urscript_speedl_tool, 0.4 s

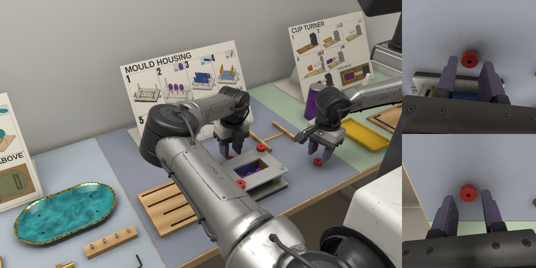R 353 646 788, -1 100 0, -66 -1 75, 36. L 84 645 804, 0 100 0, 89 0 45, 33. Base. Camera 693, -1 59 81, 100 1 0

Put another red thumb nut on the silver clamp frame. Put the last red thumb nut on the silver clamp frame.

speedl(in_tool([-0.005, -0.003, 0.076, 0.02, -0.01, 0.12]), a=5) # right
rq_move(157) # right
speedl(in_tool([-0.005, 0.004, 0.079, 0.00, 0.00, 0.31]), a=5) # left
rq_move(165) # left
set_base([0.000, 0.000, 0.000])
